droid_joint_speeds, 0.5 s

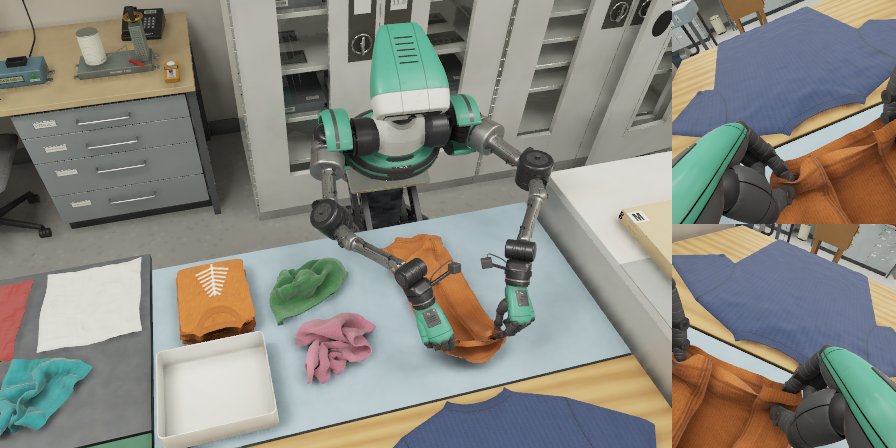R joints 91 14 -53 54 55 -65 33, 761 -43 876, -2 33 -95, 100 6 0, 0, tips 17 42 122, 17 56 124, 6 45 63, -10 43 56, -22 42 51. L joints 109 27 -92 63 78 -52 52, 754 93 874, 2 -32 -95, -100 -8 0, 0, tips 12 -40 122, 17 -54 124, 7 -45 62, -10 -43 56, -22 -41 51. Torso joints 135. Base. Camera 1453 -457 2077, -69 13 -71, 19 98 -1

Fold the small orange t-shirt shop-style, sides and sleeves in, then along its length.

[0.02, 0.19, 0.06, 0.45, 0.02, -0.24, 0.18, 1.00, 0.000, 0.002, 0.000, 0.000, -0.002, -0.002, 0.000, 0.000, 0.000, 0.000, 0.000, 0.000, 0.000, 0.000, 0.000, 0.21, 0.19, -0.03, 0.41, -0.04, -0.15, 0.26, 1.00, 0.000, 0.000, 0.000, 0.000, 0.000, 0.000, 0.000, 0.000, 0.000, 0.000, 0.000, 0.000, 0.000, 0.000, 0.000, 0.001, 0.000, 0.000, 0.000]
